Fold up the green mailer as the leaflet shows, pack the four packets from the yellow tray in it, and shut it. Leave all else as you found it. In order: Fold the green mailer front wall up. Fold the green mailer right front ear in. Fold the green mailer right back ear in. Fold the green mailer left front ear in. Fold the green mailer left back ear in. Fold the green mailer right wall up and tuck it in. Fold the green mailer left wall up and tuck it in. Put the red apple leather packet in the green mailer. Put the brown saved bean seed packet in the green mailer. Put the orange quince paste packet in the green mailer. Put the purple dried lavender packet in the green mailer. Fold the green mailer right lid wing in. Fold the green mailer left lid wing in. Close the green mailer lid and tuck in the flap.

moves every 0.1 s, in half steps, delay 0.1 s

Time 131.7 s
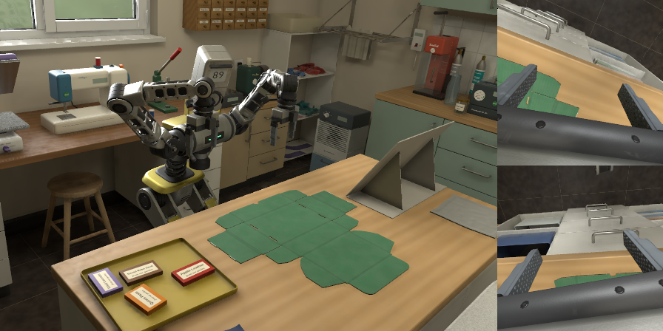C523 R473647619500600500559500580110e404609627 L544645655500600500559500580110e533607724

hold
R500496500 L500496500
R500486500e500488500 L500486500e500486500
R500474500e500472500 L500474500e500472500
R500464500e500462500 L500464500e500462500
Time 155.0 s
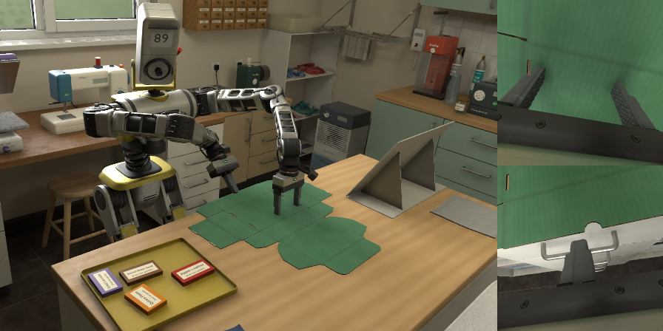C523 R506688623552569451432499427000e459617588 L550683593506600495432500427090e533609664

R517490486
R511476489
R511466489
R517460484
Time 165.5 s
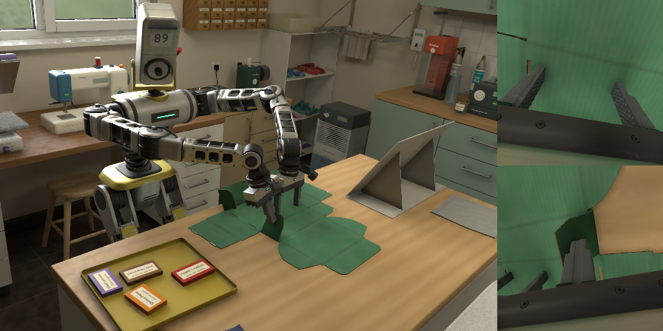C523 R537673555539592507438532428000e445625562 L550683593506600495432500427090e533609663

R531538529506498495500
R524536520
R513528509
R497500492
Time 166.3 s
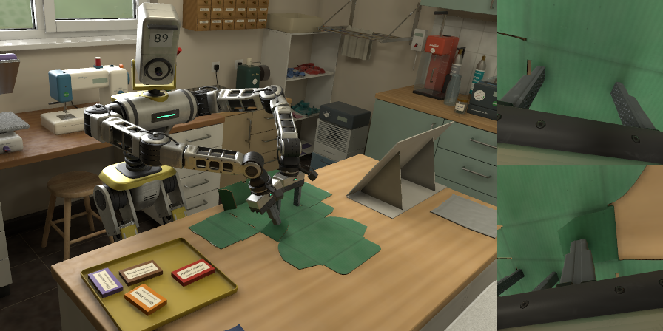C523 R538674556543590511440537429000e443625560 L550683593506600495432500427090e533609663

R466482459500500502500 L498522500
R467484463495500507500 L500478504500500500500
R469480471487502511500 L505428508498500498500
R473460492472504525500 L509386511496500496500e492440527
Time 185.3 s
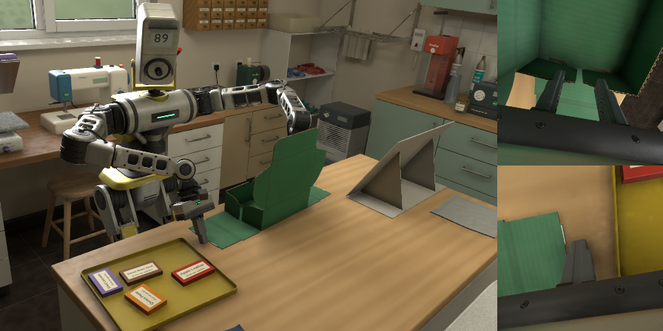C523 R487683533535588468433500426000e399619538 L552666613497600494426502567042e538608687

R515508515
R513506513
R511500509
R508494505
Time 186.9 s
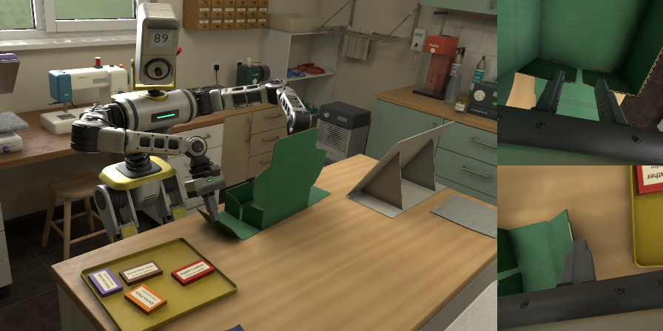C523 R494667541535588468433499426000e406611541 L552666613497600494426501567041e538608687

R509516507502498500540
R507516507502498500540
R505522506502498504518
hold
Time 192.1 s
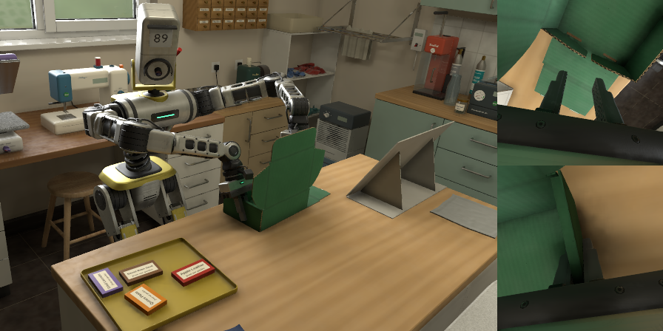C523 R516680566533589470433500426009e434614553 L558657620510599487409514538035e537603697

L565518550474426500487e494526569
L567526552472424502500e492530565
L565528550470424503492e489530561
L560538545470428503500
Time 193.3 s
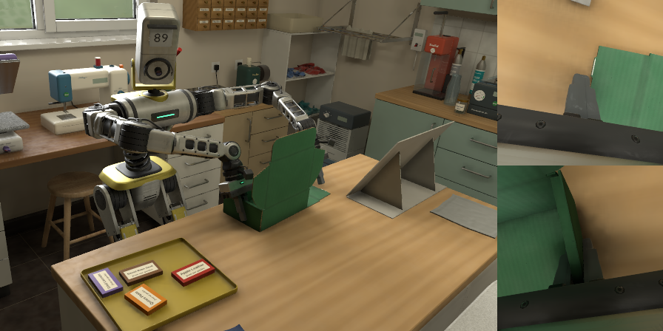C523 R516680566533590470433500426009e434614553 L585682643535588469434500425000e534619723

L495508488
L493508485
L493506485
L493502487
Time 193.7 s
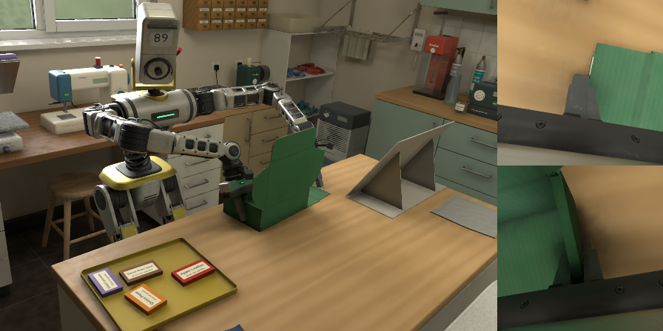C523 R516680566533590470433500426009e434614553 L584683642536588469434500425000e534619722

L497496490
L497488490e500492498
L495482488e498486500
L493480487
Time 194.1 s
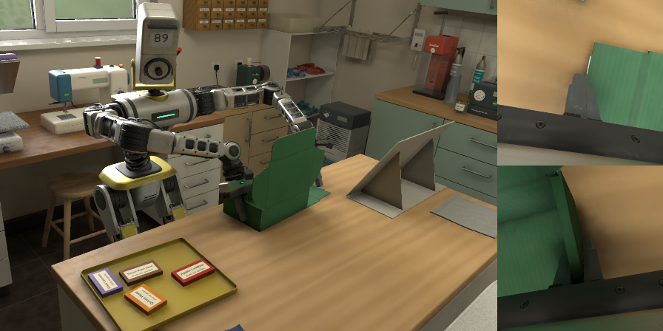C523 R516680566533590470433500426009e434614553 L583681642536588470434501425000e534618722

L493478485
L491476485
L490474483
L486472477
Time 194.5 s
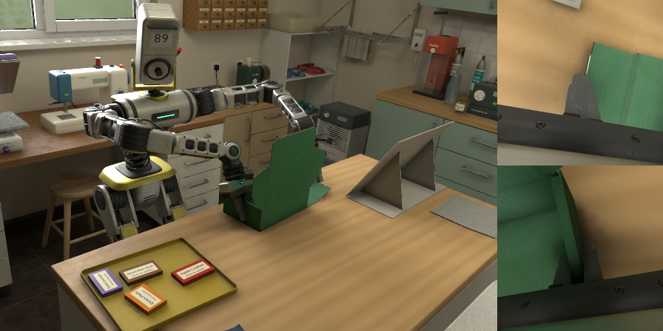C523 R516680566533590470433500426009e434614553 L583676641536588470434501425000e534616722

L482470474
L477472470
L477478468
L484496473
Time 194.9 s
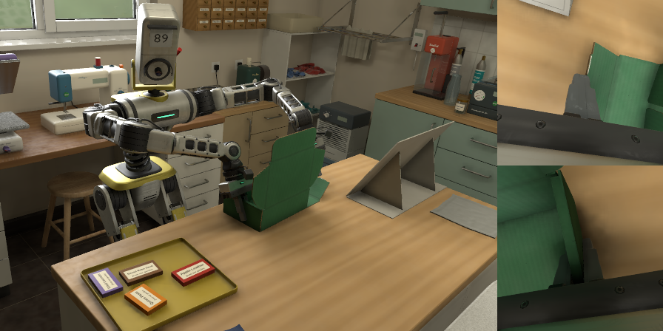C523 R516680566533590470433500426009e434614553 L579669637536588469434501425000e534614720

L490514483498502502540
L495518488500500502540
L495516492500500502540
L501518494502500502516
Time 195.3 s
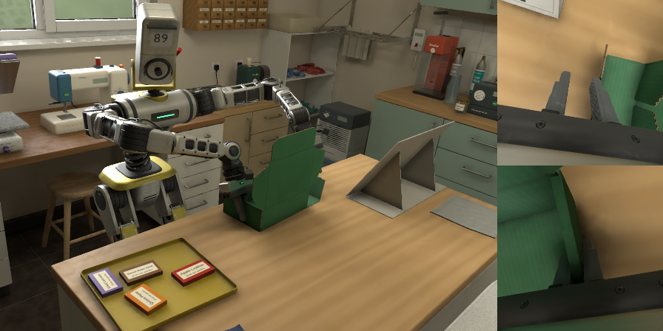C523 R516680566533590470433500426009e434615553 L577667634536588468434500425039e534613719

hold
hold
L502502496496500504506
L493492485480500520500
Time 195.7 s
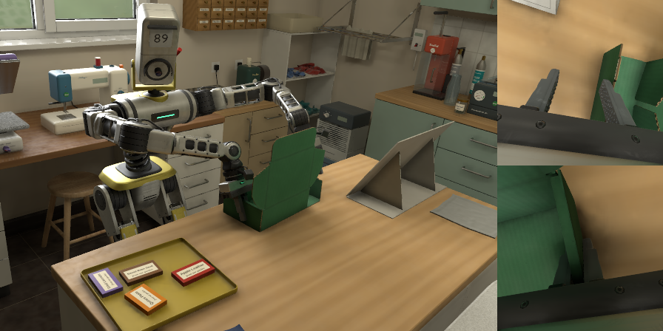C523 R516680566533590470433500426009e434614553 L576668634535588468434500425061e534614719

L482480474463502535505
L473480464459502538500
L468490457463500533500
L464500453468500529500
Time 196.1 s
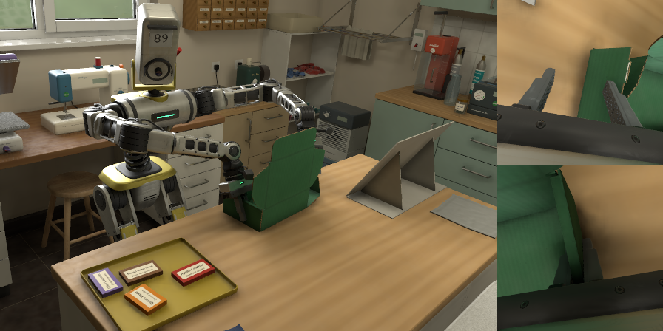C523 R516680566533590470433500426009e434614553 L572665629518584449436470429066e533616722

L464504453474500524500
L464508453483500516500e505496488
L466506455e507490483
L470502460e508492479
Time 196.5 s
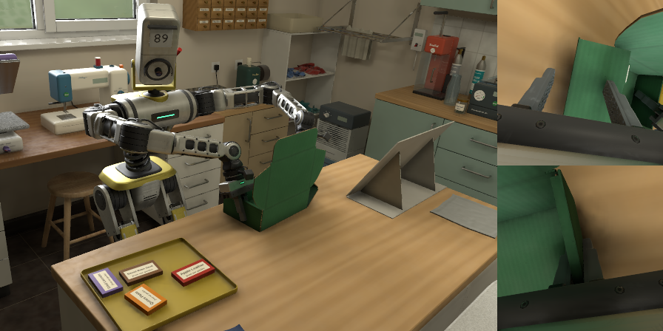C523 R516680566532590471433500426009e434614553 L563664619504574433444446437066e534617721

L473502464504500500495e508490477
L475502466504500498500e508484473
L477504468506502495494e508484473
L479504472509500491500
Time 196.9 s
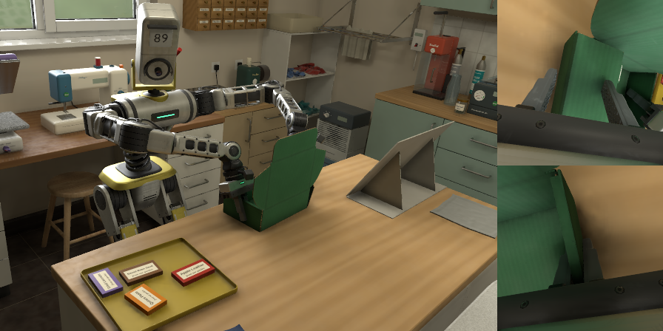C523 R516680566532590471433500426009e434614553 L556664611505575434443448436058e536615715

L482508474515500487500
L488516479524500480500
L495526488532500475496
L504532496534500471500
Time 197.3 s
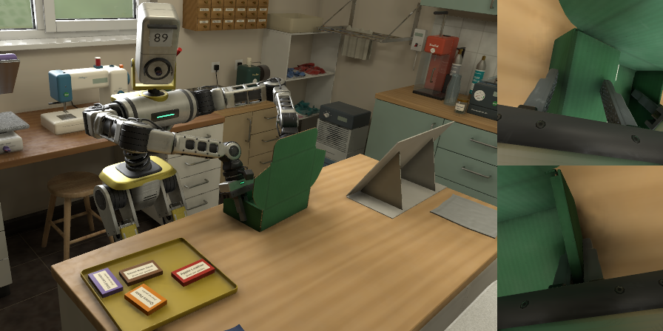C523 R516680566532590471433500426009e434614553 L552665607515582445438465430054e537609706

L506538499534500471492
L510540505530500475500
L513542507524500482490e498486460
L517536513515500489489
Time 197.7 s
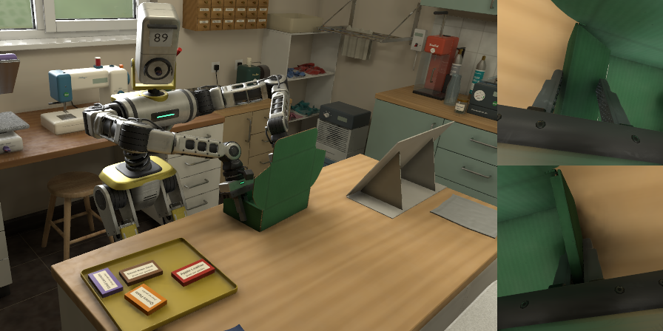C523 R516680566532590471433500426009e434614553 L553671607531588463434492426046e538606697

L515528511506500497472
L513518509
hold
hold
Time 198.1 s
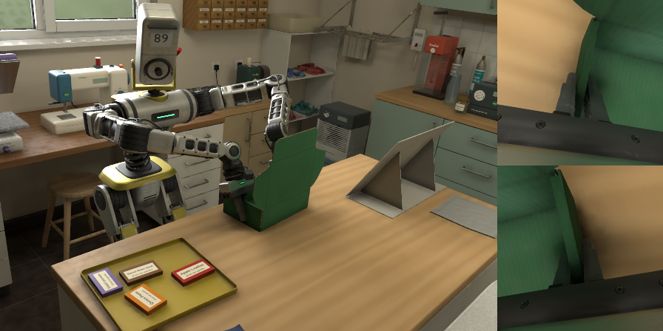C523 R516680566532590471433500426009e434615553 L556675610536588468434500425011e538605696

hold
L502510498502500502497
hold
hold
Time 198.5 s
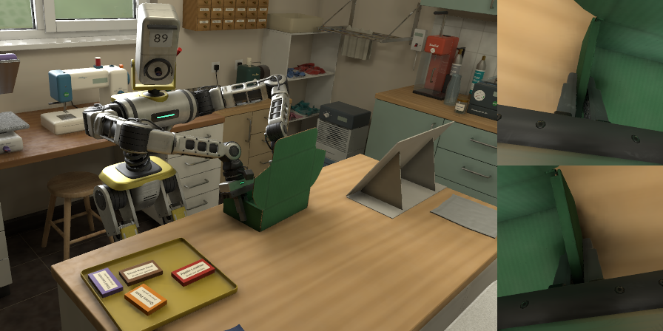C523 R516680566532590471433500426009e434615553 L556675610535588468434500425010e538606696

L502512496
L502522496
L502534496
L502544496
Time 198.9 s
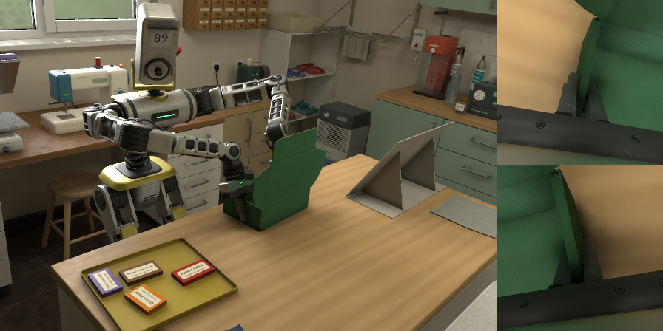C523 R516680566532590471433500426009e434615554 L556676610536588468434500425010e538606696

L500548496e507526491
L500546496e508530495
L500550496e508530495
L500548496e505524493
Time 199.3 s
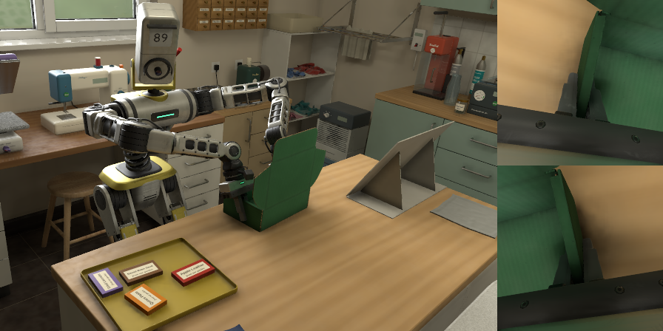C523 R516680566532590471433500426009e434615553 L556678610536588469434500425009e539609696

L500544496500502500500e503518494
L502542496e502512496
hold
hold
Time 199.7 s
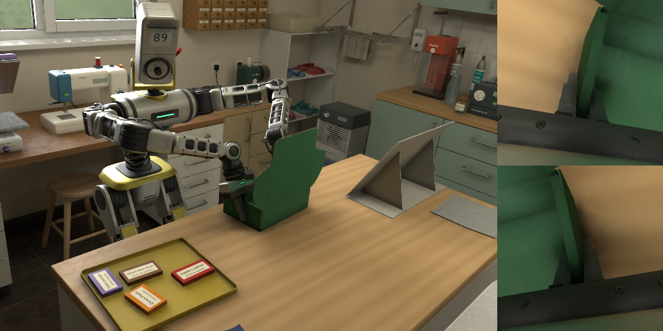C523 R516680566532590471433500426009e434615554 L556679610535589470434500425009e539609695

R504520496 L502520496
R502506496495498494525 L502502496498502498525
R502502496 L502498496
R502502496
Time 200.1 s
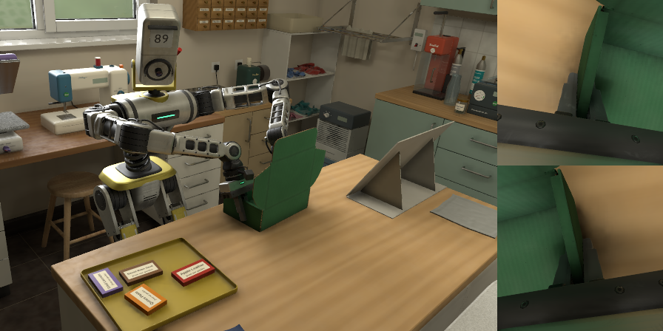C523 R515680566532590471434500425032e433614553 L556680611534590471434501425009e539609696

hold
hold
R500506498498500496500
R500498498 L500496500
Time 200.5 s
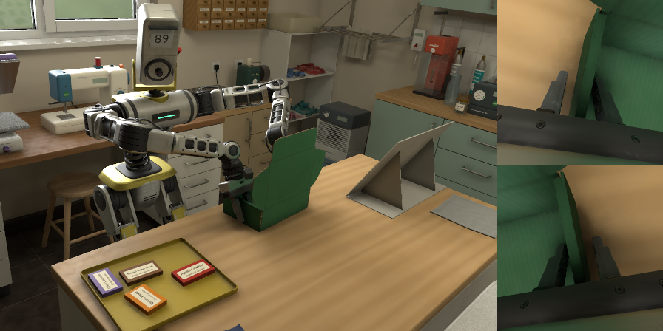C523 R516679566534589470434500425034e433614553 L556679610535589469433500425034e539609696

R500460500 L502456500
R500416500 L502412500
R496394502 L501392506
R488402505500500500500 L504398518502500502500e486462523
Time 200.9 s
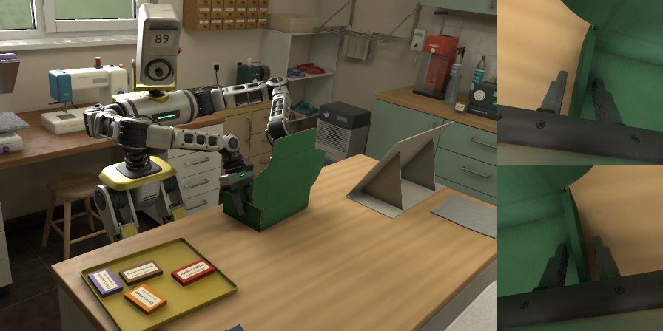C523 R516670565535589469434500425034e432609553 L556669610535588469433500425034e538606698

R459430516505500506500 L514420545507500507500
R426460531509500511500 L523438574509500511500
R409476538511500513500e450474480 L526448588511500513500
R411482538511500513500e452478482 L526454586511500511500
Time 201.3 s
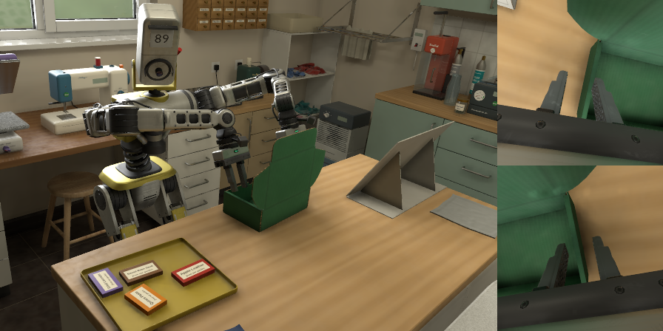C523 R504654570530591473434500425034e423600550 L559649622530592473433500425034e534602710

R444490523509500509500e471490491 L517474553507500507500
L506494518
hold
hold
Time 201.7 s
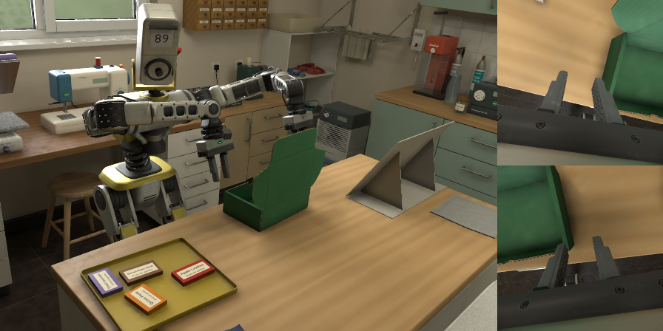C523 R494652574526594477434500425034e419598549 L562644632525594476433499426034e533602714

hold
hold
R498502502 L500500500
hold
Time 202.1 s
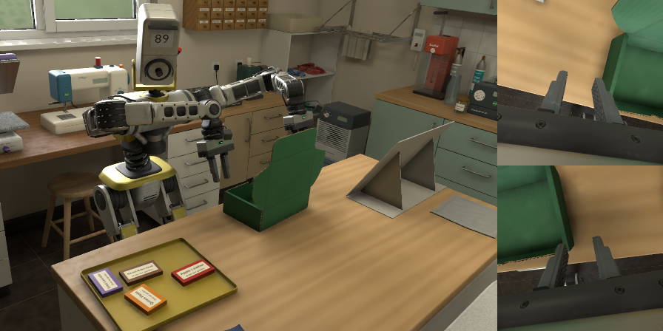C523 R494652574525594477434500425034e419598549 L562644631525594477433500425034e533602714

hold
R500500500
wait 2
B500500503
B500500514
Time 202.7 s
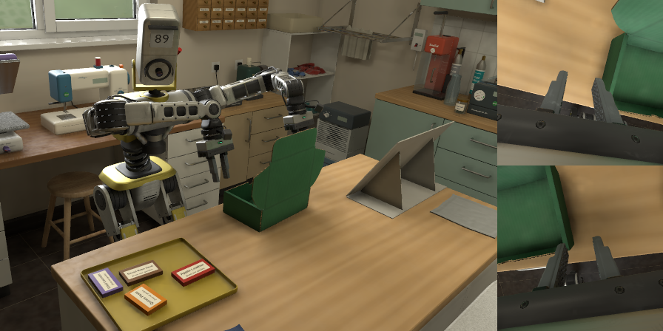C523 R494652575526594477434500425034e419598549 L562644632525594477434500425034e533602715

R500500500 B500500530
R502500502 L500502504500498500500 B500500545
B500500556
L500500504 B500500564
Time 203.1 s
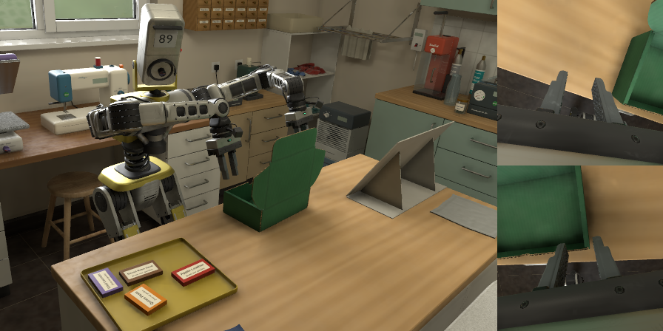C523 R505652585528594481444500417034e433598550 L564644650528594481444500417034e525602729

R500500502 B500500569
B500500570
B500500568
B500500562
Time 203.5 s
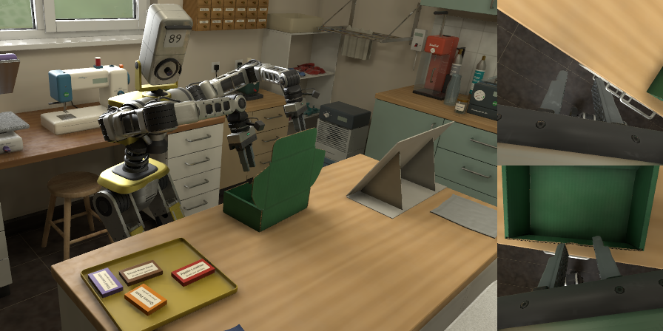C523 R519652605531594487462500407034e456598556 L563644681532594487463500407034e508603750

B500500552
B500500540
R500500498 L500500498 B500500526
hold
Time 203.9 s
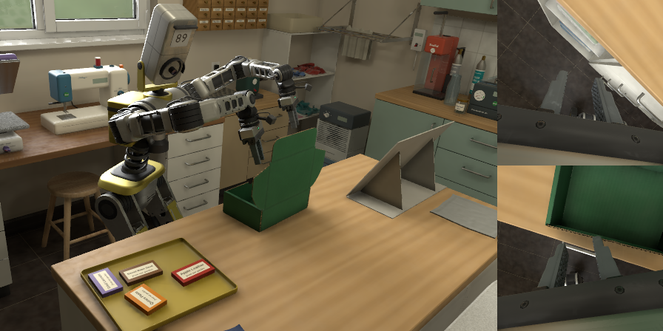C523 R525652618533594491474500403034e467598561 L560644699533594491474499403034e498603759

R500502496 L502500496
hold
hold
hold
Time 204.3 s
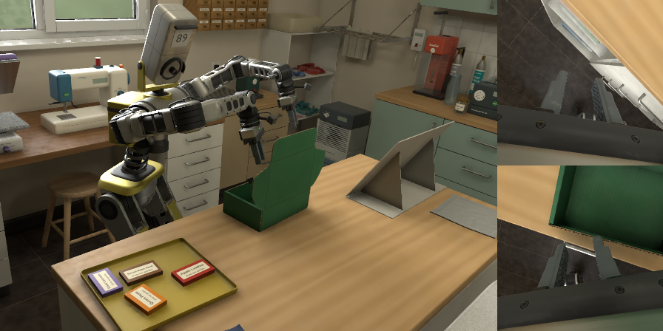C523 R525652618533594491475500403034e469598561 L559644699533594491475500403034e497602760

R484506453498488504504 L500500500
R467510405499478508509
R462512385499474510500
R462512389497474508504
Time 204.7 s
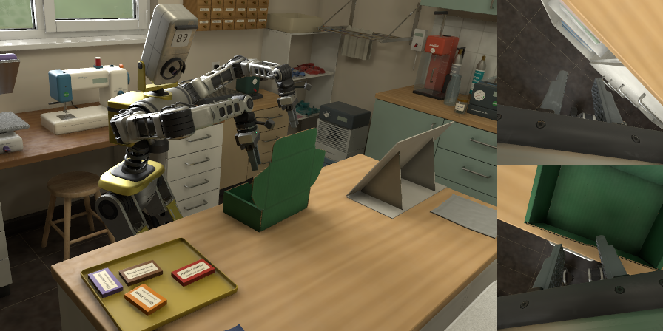C523 R519653601529595495488498401043e458602548 L559644699533594491475500403034e497602760

R462512391497474508500
R462514389497472510505e419528447
R462514389497472510500e420524457
R464512389497474510504e427524466
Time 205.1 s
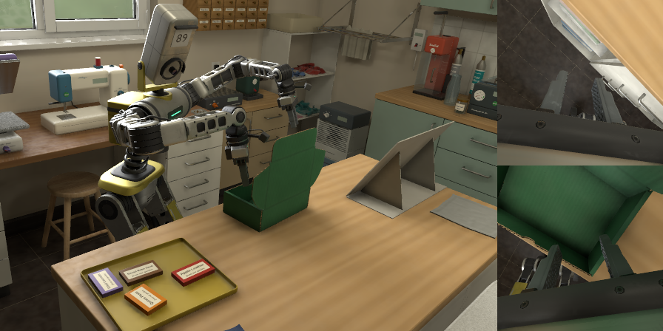C523 R512656580525597498506496400052e445608538 L559644699533594491475500403034e497602760

R464512389497474510500e429526472
R462512389497474510505e436522480
R462512389497474510500
R462512391497472508504
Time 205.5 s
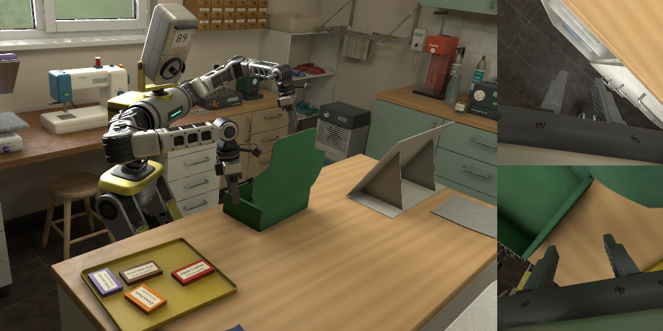C523 R503659553517599501528496404061e426614531 L559644699533594491475500403034e497602760

R464514391497472508500
R464512389497474510505
R462512389497474510500
R462512389497472508504
